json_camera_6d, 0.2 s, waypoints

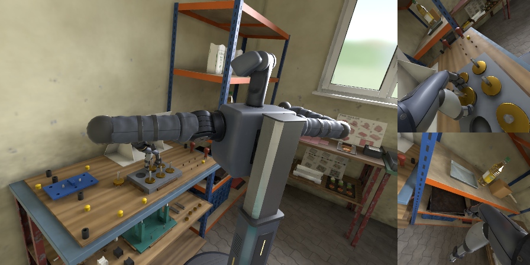R 435 -6 1387, -12 93 33, -46 -35 81, 96, tips 15 -12 123, 21 106 124, 4 106 125, -13 107 122, -28 104 102. L -253 183 1099, -12 94 33, -55 21 -81, 43, tips 16 -18 124, 24 -75 126, 6 -75 125, -10 -42 56, -22 -42 51. Base. Camera 632, 12 -94 -33
{"right": {"position": [0.435, -0.006, 1.387], "rotation": [-0.877, 0.056, -0.477, -0.464, -0.351, 0.813], "gripper": 0.096, "thumb": [0.015, -0.012, 0.123], "index": [0.021, 0.106, 0.124], "middle": [0.004, 0.106, 0.125], "ring": [-0.013, 0.107, 0.122], "little": [-0.028, 0.104, 0.102]}, "left": {"position": [-0.253, 0.183, 1.099], "rotation": [0.827, 0.281, -0.487, -0.548, 0.214, -0.808], "gripper": 0.043, "thumb": [0.016, -0.018, 0.124], "index": [0.024, -0.075, 0.126], "middle": [0.006, -0.075, 0.125], "ring": [-0.010, -0.042, 0.056], "little": [-0.022, -0.042, 0.051]}, "base": [0.000, 0.000, 0.000]}

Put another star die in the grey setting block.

{"right": {"position": [0.435, -0.006, 1.387], "rotation": [-0.877, 0.056, -0.477, -0.464, -0.351, 0.813], "gripper": 0.096, "thumb": [0.015, -0.012, 0.123], "index": [0.021, 0.106, 0.124], "middle": [0.004, 0.106, 0.125], "ring": [-0.013, 0.107, 0.122], "little": [-0.028, 0.104, 0.102]}, "left": {"position": [-0.253, 0.188, 1.101], "rotation": [0.827, 0.282, -0.486, -0.548, 0.214, -0.808], "gripper": 0.028, "thumb": [0.016, -0.036, 0.121], "index": [0.023, -0.066, 0.124], "middle": [0.006, -0.066, 0.123], "ring": [-0.011, -0.042, 0.057], "little": [-0.022, -0.042, 0.051]}, "base": [0.000, 0.000, 0.000]}
